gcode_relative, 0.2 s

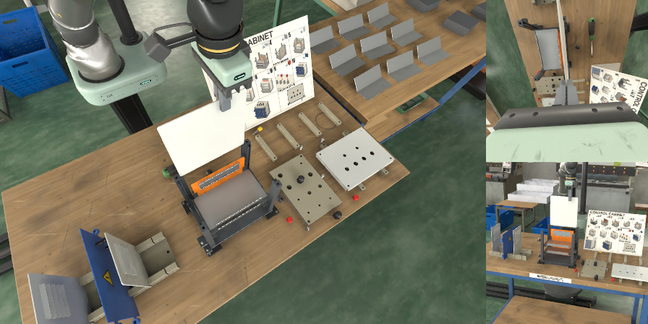R 648 196 403, 0 0 -100, -100 -2 0, 1. Base. Camera 933 60 750, -40 26 -88, 52 86 2

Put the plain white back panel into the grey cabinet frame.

G91 G1 X-0.7 Y0.0 Z-7.9 A0.0 B0.0 C0.0 S0.1
